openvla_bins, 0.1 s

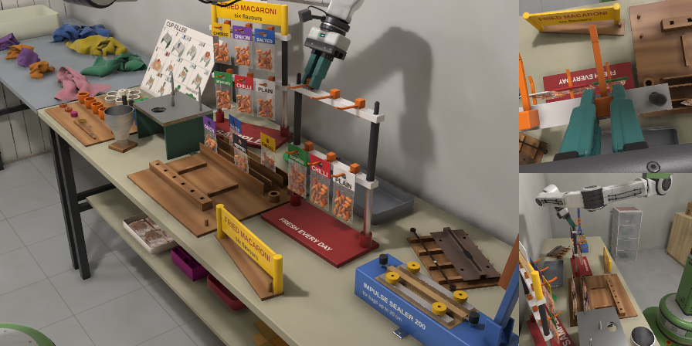R 122 -215 1544, -38 92 13, -61 -35 71, 16. Base. Camera 882, -2 -89 -46

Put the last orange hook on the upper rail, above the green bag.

127 129 127 128 128 128 0 128 128 128
